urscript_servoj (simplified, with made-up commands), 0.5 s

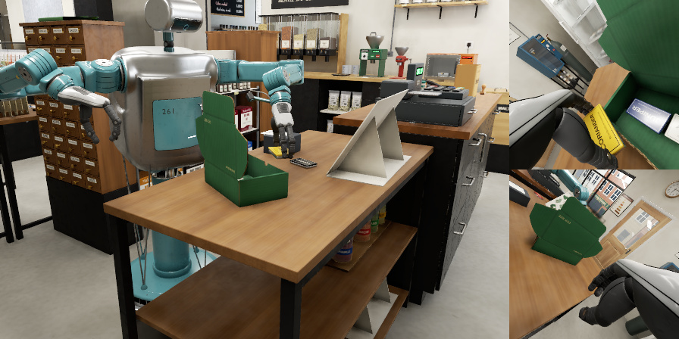R joints 78 83 -55 100 117 -61 -36, 499 -373 203, 14 15 -98, 65 73 21, 33, tips 15 23 125, 21 71 126, 4 71 125. L joints 103 30 -93 86 68 -59 42, 631 95 128, 0 0 -100, -93 37 0, 86, tips 15 2 125, 21 -99 126, 4 -100 125. Torso joints 243. Base. Camera 1512 -651 425, -77 57 -30, 59 81 0
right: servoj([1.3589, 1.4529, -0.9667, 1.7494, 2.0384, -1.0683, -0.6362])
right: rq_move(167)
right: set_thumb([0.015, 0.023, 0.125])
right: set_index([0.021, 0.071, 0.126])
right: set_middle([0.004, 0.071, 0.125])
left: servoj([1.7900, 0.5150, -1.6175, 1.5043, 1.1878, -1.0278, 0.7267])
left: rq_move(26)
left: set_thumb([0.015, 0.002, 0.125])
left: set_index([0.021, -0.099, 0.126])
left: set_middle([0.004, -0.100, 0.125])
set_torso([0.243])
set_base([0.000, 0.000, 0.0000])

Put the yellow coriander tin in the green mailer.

right: servoj([1.3609, 1.4529, -0.9655, 1.7504, 2.0375, -1.0698, -0.6340])
right: rq_move(168)
left: servoj([1.7377, 0.4301, -1.6166, 1.6445, 1.1621, -0.9780, 0.6805])
left: rq_move(64)
left: set_thumb([0.016, -0.029, 0.124])
left: set_index([0.020, -0.079, 0.128])
left: set_middle([0.004, -0.089, 0.125])
set_base([0.000, 0.000, 0.0001])
